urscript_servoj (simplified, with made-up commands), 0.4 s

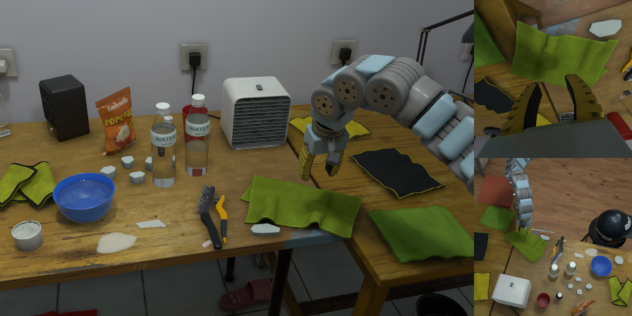R joints 33 4 29 27 53 -35 33, 410 -405 870, 4 -20 -98, 81 59 -8, 48. Torso joints 345. Base. Camera 318 473 1471, 26 -79 -56, -93 -36 7
servoj([0.5833, 0.0751, 0.5101, 0.4689, 0.9200, -0.6124, 0.5696])
rq_move(123)
set_torso([0.345])
set_base([0.000, 0.000, 0.0000])

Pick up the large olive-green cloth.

servoj([0.4673, 0.0217, 0.4672, 0.4733, 0.7478, -0.5643, 1.0173])
rq_move(134)
set_torso([0.346])
set_base([0.000, 0.000, -0.0003])
